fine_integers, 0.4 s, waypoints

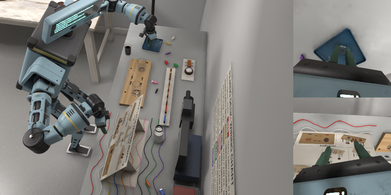R 383 -365 181, 13 3 -99, -25 97 0, 72. L 509 462 25, -1 -1 -100, -61 79 0, 19. Base. Camera 688 -1107 1492, -7 59 -80, 99 15 2
38342,-36528,18072,-3839,29870,202,7196,50935,46210,2461,10106,-29661,48,1930,0,0,0

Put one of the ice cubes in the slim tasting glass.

38342,-36545,18087,-3838,29865,200,7196,50735,42475,7610,10090,-29728,22,1664,6,9,1
